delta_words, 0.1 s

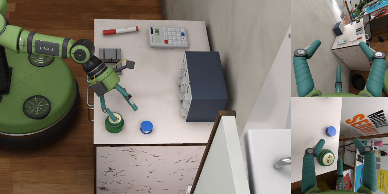R 43 1239 873, 62 64 -46, 52 -77 -37, 82. L -52 1037 1653, 40 18 -90, -92 4 -40, 102. Camera 1326, 7 80 60, 100 -8 0

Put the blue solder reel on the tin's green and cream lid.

R right 42 down 16 tipaway 0 L right 1
